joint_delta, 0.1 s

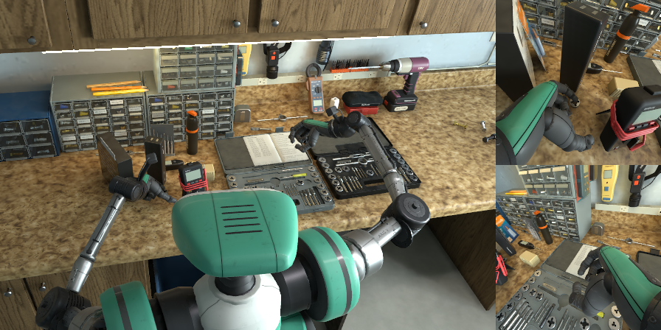R joints 70 78 -50 75 122 -65 3, 553 -419 143, -1 67 -74, 100 1 0, 5, tips 17 32 107, 18 62 108, 6 43 74, -10 40 66, -21 39 59. L joints 54 24 -42 96 48 -69 73, 584 -15 38, -7 -71 -70, -97 -13 23, 47, tips 15 -4 123, 15 -90 124, 6 -44 74, -10 -40 66, -22 -39 60. Torso joints 235. Base. Camera -417 242 1070, 67 -35 -66, -40 -91 8

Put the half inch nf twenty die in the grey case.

R500500500500500500500501t500499499i500500500m500500500r500500500l500500500 L495500499498497507497499i500501500m500500501r500500499l500500500
